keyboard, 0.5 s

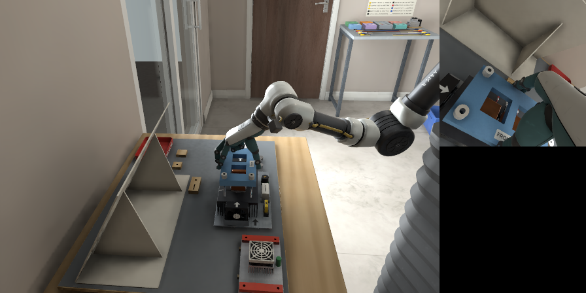R 42 514 746, 0 100 0, -100 0 9, 94, tips 15 -7 124, 24 103 125, 6 100 125, -10 42 56, -22 42 51. Base. Camera 1466, -1 52 85, 100 2 0

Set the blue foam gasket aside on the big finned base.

> r13 x15
